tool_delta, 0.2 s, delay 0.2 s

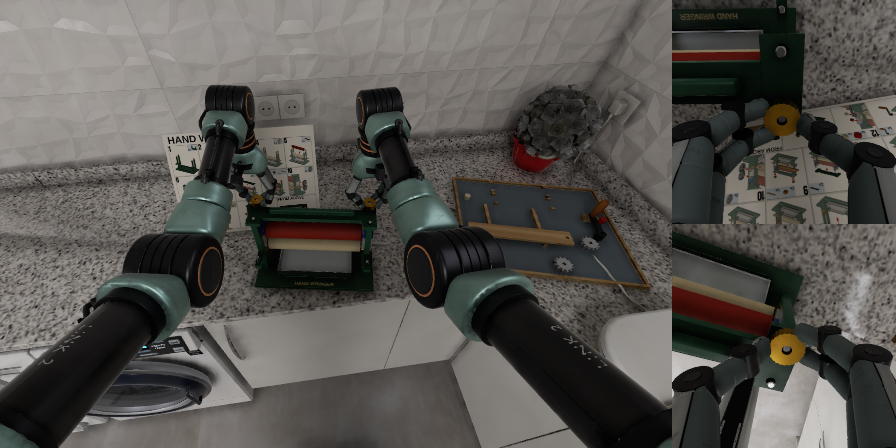R 78 523 525, 0 100 -1, 95 0 32, 18, tips 0 -18 144, 12 16 146, -12 19 146. L -190 522 538, 0 100 1, -99 0 10, 18, tips 0 18 145, 12 -20 146, -12 -14 145. Base. Head 0 49. Camera 756, 0 75 66, 100 0 0

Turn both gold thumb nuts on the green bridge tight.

R499501500500500500487t500499500i500501500m500501500 L500500499500500500487t500501500i500499500m500499500 B500500500 E499500
